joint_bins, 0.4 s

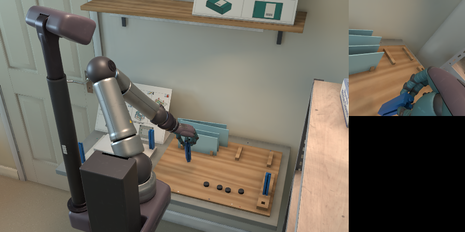R joints -52 37 -51 124 -53 12 121, 490 -43 203, 14 -4 -99, 56 -82 11, 16, tips 16 33 123, 23 64 125, 5 64 125, -10 43 56, -22 42 51. Torso joints 787. Base. Camera -816 -474 1202, 80 30 -53, 35 -94 -1

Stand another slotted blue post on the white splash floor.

87 134 130 113 121 129 138 4 128 128 128 128 128 128 128 128 128 128 128 128 128 128 128 128 128 128 128
